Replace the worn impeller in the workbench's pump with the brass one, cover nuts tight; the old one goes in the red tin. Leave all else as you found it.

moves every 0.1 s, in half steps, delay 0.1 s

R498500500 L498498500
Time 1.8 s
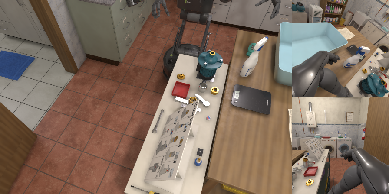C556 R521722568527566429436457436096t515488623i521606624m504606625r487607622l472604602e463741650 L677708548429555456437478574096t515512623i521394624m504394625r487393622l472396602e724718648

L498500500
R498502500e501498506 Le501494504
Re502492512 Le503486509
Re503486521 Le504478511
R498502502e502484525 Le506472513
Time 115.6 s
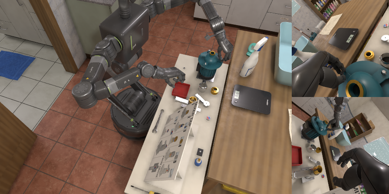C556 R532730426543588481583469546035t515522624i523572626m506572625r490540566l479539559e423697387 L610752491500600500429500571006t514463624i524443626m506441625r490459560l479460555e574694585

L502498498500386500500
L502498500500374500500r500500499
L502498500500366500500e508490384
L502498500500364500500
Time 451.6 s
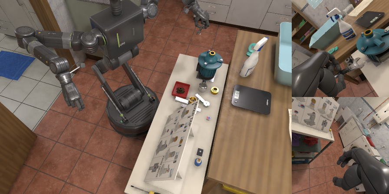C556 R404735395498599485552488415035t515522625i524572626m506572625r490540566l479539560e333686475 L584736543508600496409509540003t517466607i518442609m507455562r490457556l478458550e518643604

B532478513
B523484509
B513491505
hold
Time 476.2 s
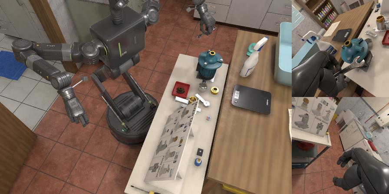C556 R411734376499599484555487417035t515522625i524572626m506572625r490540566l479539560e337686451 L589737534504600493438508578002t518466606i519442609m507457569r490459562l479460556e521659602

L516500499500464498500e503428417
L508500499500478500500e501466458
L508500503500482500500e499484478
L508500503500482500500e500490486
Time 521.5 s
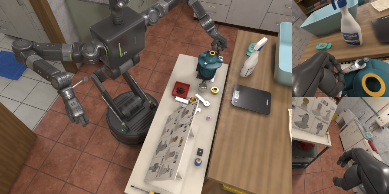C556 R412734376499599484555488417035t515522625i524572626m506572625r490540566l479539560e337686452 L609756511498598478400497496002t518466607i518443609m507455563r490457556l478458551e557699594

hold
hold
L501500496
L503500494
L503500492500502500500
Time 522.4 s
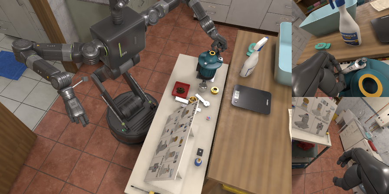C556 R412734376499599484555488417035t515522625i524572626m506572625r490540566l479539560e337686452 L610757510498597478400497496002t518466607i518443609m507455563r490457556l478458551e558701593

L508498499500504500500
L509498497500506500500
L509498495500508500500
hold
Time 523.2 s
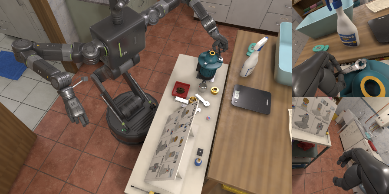C556 R412734376499599484555488417035t515522625i524572626m506572625r490540566l479539560e337686452 L611757509497597478400497502002t517466607i518443609m507455563r490457556l478458551e558701593

L503498496
L503498494502502500500
L505498493502504500500
L504500490500504500500
L504500490
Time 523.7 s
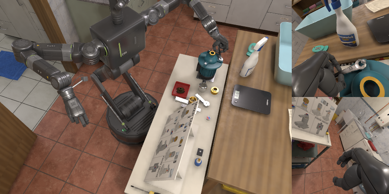C556 R412734376499599484555488417035t515522625i524572626m506572625r490540566l479539560e337686452 L612757509496598478400497503002t517466607i518443609m507455563r490457556l478458551e559702593

L502500490
L504500490
L502500490
hold
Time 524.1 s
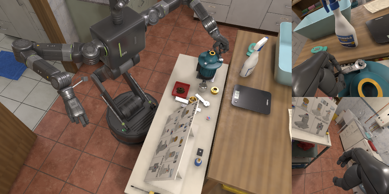C556 R412734376499599484555488417035t515522625i524572626m506572625r490540566l479539560e337686452 L612757507496597478400497504002t517466607i518443609m507455563r490457556l478458551e559703592

hold
hold
hold
L509500495502516500500
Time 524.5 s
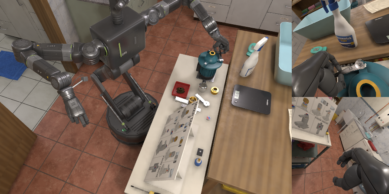C556 R412734376499599484555488417035t515522625i524572626m506572625r490540566l479539560e337686452 L612757506496597478400497504002t517466606i518443609m507455563r490457556l478458551e560704592

L517500495502530500500
L524500492500538500500
L524498492500540500500
L526498490500540500500
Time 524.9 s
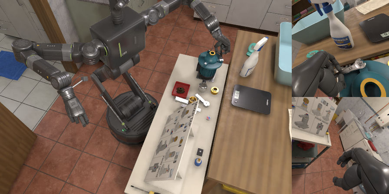C556 R412734376499599484555488417035t515522625i524572626m506572625r490540566l479539560e337686452 L614757506493598479402497519002t518466607i518443609m507455563r490457556l478458551e559703592

L526498488500538500500
L520498489498524500500
hold
hold
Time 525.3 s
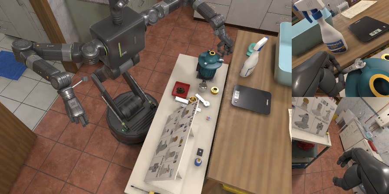C556 R411734376499599484555488417035t515522625i524572626m506572625r490540566l479539560e337686451 L617757505488597481409496540002t518466607i518443609m507455563r490457556l478458551e560705591

L505498497500500498500
hold
hold
L511498492500514500500
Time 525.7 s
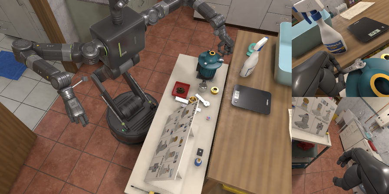C556 R411734376499599484555488417035t515522625i524572626m506572625r490540566l479539560e337686451 L618757505488597481409497542002t518466607i518443609m507455563r490457556l478458551e560705591

L518498487500528500500
L523498481500538500500t500492495
L523498481500538500500
L517498484500528500500
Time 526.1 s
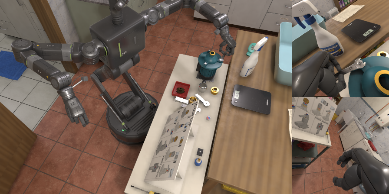C556 R411734376499599484555487417035t515522625i524572626m506572625r490540566l479539560e337686451 L620757504485598484418497557002t518467607i518444609m507455563r490457556l478458551e562708589

hold
hold
hold
L508498489500508500500
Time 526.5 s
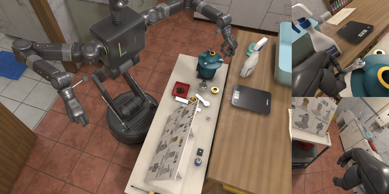C556 R411734376499599484555488417035t515522625i524572626m506572625r490540566l479539560e337686451 L621757503484598485423497564002t518467607i518444609m507455563r490457556l478458551e563711587

L512498486500516500500e508510487
L515498482500522500500
L515498482500522500500
L510498485500516500500
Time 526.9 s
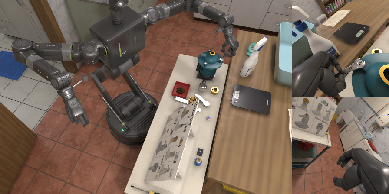C556 R411734376499599484555487417035t515522625i524572626m506572625r490540566l479539560e337686451 L622757502482598487430496571002t518467607i518444609m507455563r490457556l478458551e565713585

hold
hold
hold
L508498489498508500500
L511498483500516500500
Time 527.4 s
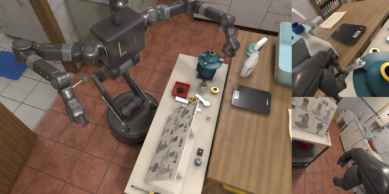C556 R411734376499599484555488417035t515522625i524572626m506572625r490540566l479539560e337686451 L623757501481598488434496575002t518467607i518444609m507455563r490457556l478458551e566714583

L513498482500520500500
L513498480500520500500
L509498483498514500500
hold
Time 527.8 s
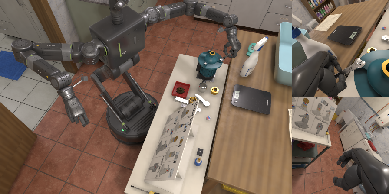C556 R411734376499599484555487417035t515522625i524572626m506572625r490540566l479539560e337686451 L624757500480598490442496582003t518467607i518444609m507455563r490457556l478458551e567717579

hold
hold
L501498494500490500500
L498498500500482500500
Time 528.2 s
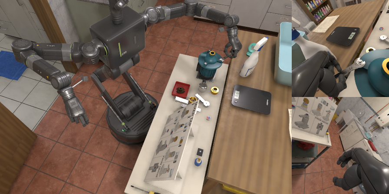C556 R411734376499599484555487417035t515522625i524572626m506572625r490540566l479539560e337686451 L624757500480597490445497583003t518467607i518444609m507455563r490457556l478458551e568718578

L495498503500476500500
L493498505500476500500
L495498503500484500500
L498498502
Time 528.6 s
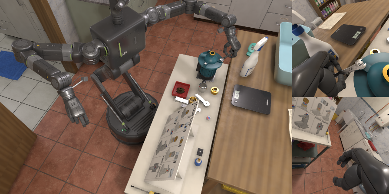C556 R412734376499599484555488417035t515522625i524572626m506572625r490540566l479539560e337686452 L623757500482598488433497574002t517466607i518443609m507455563r490457556l478458551e566715582

L501498504
L507498509
L510496514
L514496514
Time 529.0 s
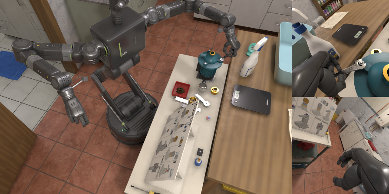C556 R412734376499599484555488417035t515522625i524572626m506572625r490540566l479539560e337686452 L624757502482597487432497574002t517466606i518443609m507455563r490457556l478458551e565714584

L514492516
L512488514
L509480509
L506476503
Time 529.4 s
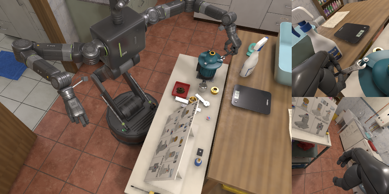C556 R412734376499599484555488417035t515522625i524572626m506572625r490540566l479539560e337686452 L626756505482597487432497574002t517466606i518443609m507455563r490457556l478458551e565713584

L497464491500504500500
L485452477500512500500
L470448457502532498500
L458454443503550496500
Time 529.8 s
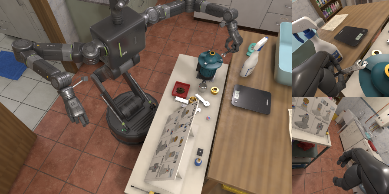C556 R412734376499599484555488417035t515522625i524572626m506572625r490540566l479539560e337686452 L625749503481597488436497577002t517466606i518443609m507455563r490457556l478458551e566713583

L452470432503564496500
L452482430503572496500
L452492430502576498500
L452494430502576498500
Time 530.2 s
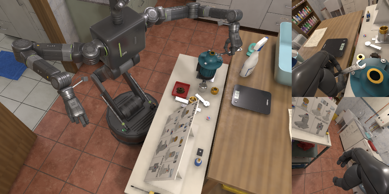C556 R412734376499599484555488417035t515522625i524572626m506572625r490540566l479539560e337686452 L616743491481598498472497596002t517466606i518443609m507455563r490457556l478458551e571719572

L450494431502576502500
L452494432501574504500
L459504441501568504500
L465516452501556504500
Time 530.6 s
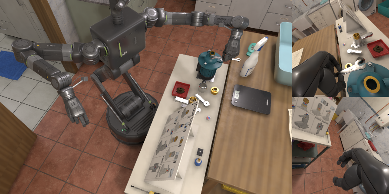C556 R412734376499599484555488417035t515522625i524572626m506572625r490540566l479539560e337686452 L607743479481598508521496598002t517466606i518443609m507455563r490457556l478458551e576722553

L478530470501538504500e501504454
L488540486502520502500
L498544500500508502500
L501542504
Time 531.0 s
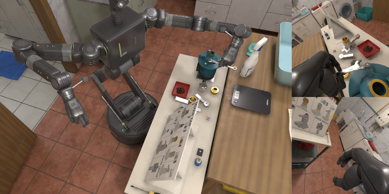C556 R412735376499599484555488417035t515522625i524572626m506572625r490540566l479539560e337686452 L603748474482597513543496590002t517466606i518443609m507455563r490457556l478458551e577723542

L503528505500500500500
Lt500493496i502508495
hold
hold
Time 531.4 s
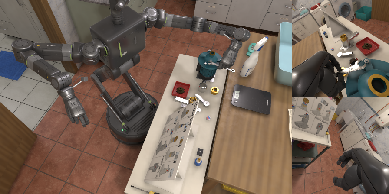C556 R412734376499599484555488417035t515522625i524572626m506572625r490540566l479539560e337686452 L603753475482597513544496590002t517466606i519443609m507455563r490457556l478458551e577726543

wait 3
L500498500
hold
hold
L500506500500498500500
L498512502500494500500
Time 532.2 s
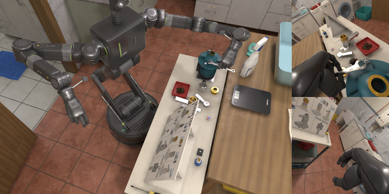C556 R412734376499599484555488417035t515522625i524572626m506572625r490540566l479539560e337686452 L603753475482597513543496590002t517466606i519443609m507455563r490457556l478458551e577726543

L498514502500494500500
L498512502500494500500
L500510502
L500508500
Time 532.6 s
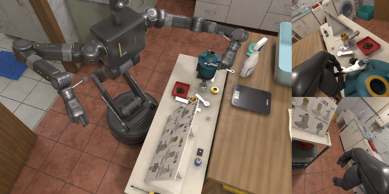C556 R412734376499599484555488417035t515522625i524572626m506572625r490540566l479539560e337686452 L603756475481597512540496591002t517466606i519443609m507455563r490457556l478458551e576727545

hold
hold
hold
L500500502500498500500
L498500502
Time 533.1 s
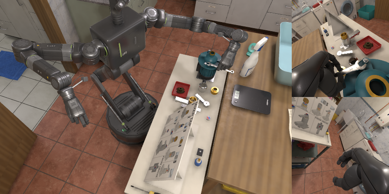C556 R412734376499599484555488417035t515522625i524572626m506572625r490540566l479539560e337686452 L603757475481597512540496592002t517466606i519443609m507455563r490457556l478458551e576727546

L498500502
L496500499500498500500
L498500502t502493497
L499498504500498500500
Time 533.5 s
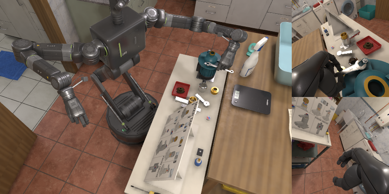C556 R412734376499599484555488417035t515522625i524572626m506572625r490540566l479539560e337686452 L602757476481597512539496592002t517466606i519443609m507455563r490457556l478458551e576728547

L503498507500496500500
L503498507500494500500
L501498506500494500500
L499498504500494500500
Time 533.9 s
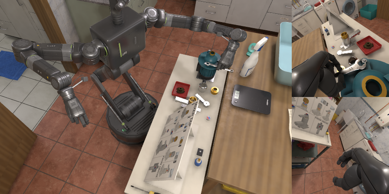C556 R412734376499599484555488417035t515522625i524572626m506572625r490540566l479539560e337686452 L602757477481597512536496593002t517466607i519443609m507455563r490457556l478458551e576728549

L499500504500494500500
L498500502
hold
hold
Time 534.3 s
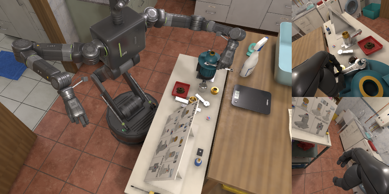C556 R412734376499599484555488417035t515522625i524572626m506572625r490540566l479539560e337686452 L602757477480597511533496594002t517466607i519444609m507455563r490457556l478458551e575728551

Lt502492496i501506497
hold
hold
L498500500
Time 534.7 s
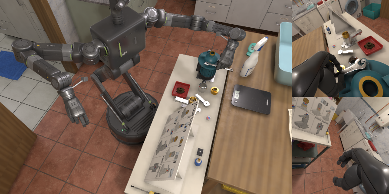C556 R412734376499599484555488417035t515522625i524572626m506572625r490540566l479539560e337686452 L602757477480597511533496594002t517466607i519443609m507455563r490457556l478458551e575728551

L496500499
L494500501500498500500
L492498501
L492498501
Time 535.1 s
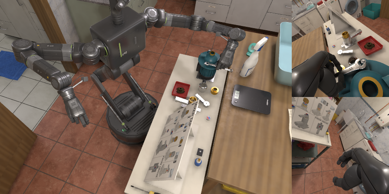C556 R412734376499599484555488417035t515522625i524572626m506572625r490540566l479539560e337686452 L601757477480597511533496594002t517466607i520443609m507455563r490457556l478458551e575728551

L492500501
L494500501
L494500501
hold
